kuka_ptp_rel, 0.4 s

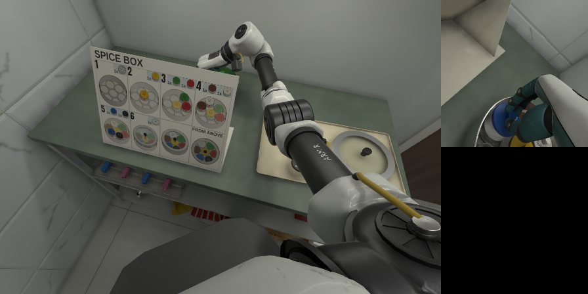R joints 60 19 36 -126 82 101, 661 -215 83, 7 12 -99, 49 86 14, 7, tips 15 36 124, 24 57 126, 6 59 125, -10 42 56, -22 41 51. Torso joints 287. Base. Camera 100 -32 591, 48 -22 -85, -37 -93 3

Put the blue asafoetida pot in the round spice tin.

PTP_REL {A1 -0.34, A2 -0.27, A3 -2.59, A4 0.34, A5 -1.92, A6 -2.25}
GRIP(0.0)
SET_thumb({thumb_x 0.1, thumb_y -4.5, thumb_z 0.5})
SET_index({index_x -0.3, index_y 1.9, index_z -0.1})
SET_middle({middle_x -0.8, middle_y 1.8, middle_z 0.7})
